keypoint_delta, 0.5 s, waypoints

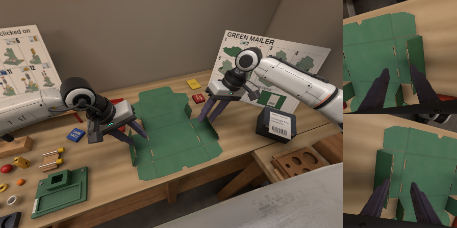R 141 471 362, -31 94 -10, -89 -33 -30, 47. L -126 470 273, 32 94 11, -89 34 -30, 47. Base. Head -17 51. Camera 553, 0 77 63, 100 0 0

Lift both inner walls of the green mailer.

R497520500565496520550529515 L503520502435497476450530483 B500500500 E500500
